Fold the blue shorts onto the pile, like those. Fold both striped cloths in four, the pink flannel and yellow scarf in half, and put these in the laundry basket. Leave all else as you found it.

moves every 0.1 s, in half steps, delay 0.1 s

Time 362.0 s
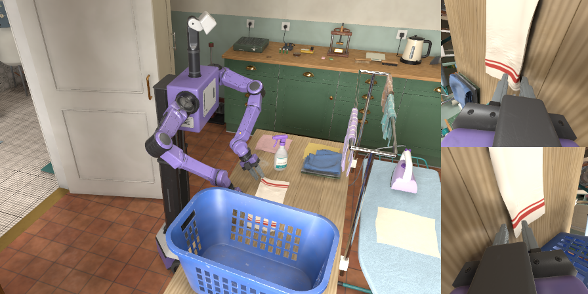C531 R526793584554581480576442470036e433695580 L551793655555581480424559527029e549698726

R499458511514526509504 L476430520498500495500e509450509
R509462515517532510500 L483422523498500495500e509444513
R512462521519534511505 L487414529499500493500e510436520
R514464526519534511500 L489406533499500493500e509432524
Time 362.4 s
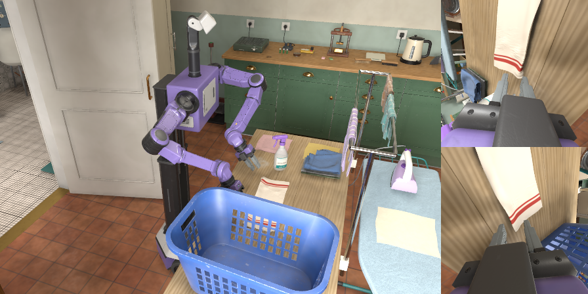C531 R526787586547586479572449454045e432693580 L547781658558579479426562527029e550690728

R518468528519534511504 L494402537497498492500e509428533
R519474531519534511500 L500400538497498492500e508426539
R521482532519536511504 L504400539497500492500e504426544
R524490529519538511500 L511398538498500490500e503428550
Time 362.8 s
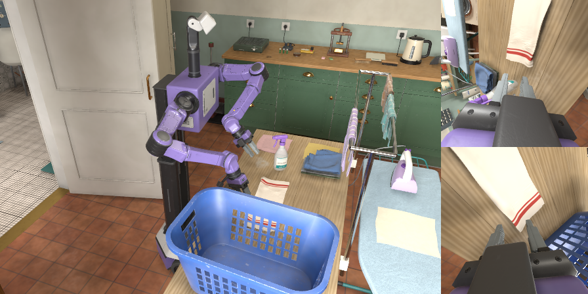C531 R529781592537591481563461433053e436695579 L546762665562575477429566525029e552677734

R527496528516538512503 L517400539498500490500e499432555
R529500527515538511500 L526398539497498488500e498434561
R533504528513538510503 L532398541495498487500e496438571
R540504527513538510500 L537398544495498487500e494442579
